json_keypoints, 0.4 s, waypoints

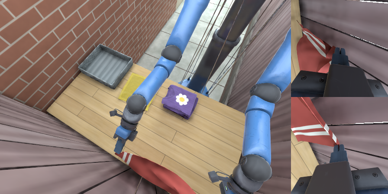R 865 -216 360, 79 1 -62, 62 1 79, 2. L 863 211 360, 79 0 -62, 62 1 79, 2. Base. Camera 828 -82 977, -34 -23 -91, -50 86 -3
{"right": {"points": [770.1, -217.9, 433.3, 857.9, -216.5, 350.9, 871.4, -216.4, 368.2]}, "left": {"points": [768.0, 210.9, 434.0, 869.3, 211.3, 368.7, 855.9, 211.2, 351.6]}, "base": [0.0, 0.0, 0.000]}

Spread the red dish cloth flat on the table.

{"right": {"points": [763.3, -218.1, 426.8, 849.3, -216.8, 342.2, 865.1, -216.7, 362.0]}, "left": {"points": [761.2, 210.6, 428.4, 862.4, 211.0, 362.8, 847.8, 210.8, 344.5]}, "base": [0.1, 0.2, 0.000]}
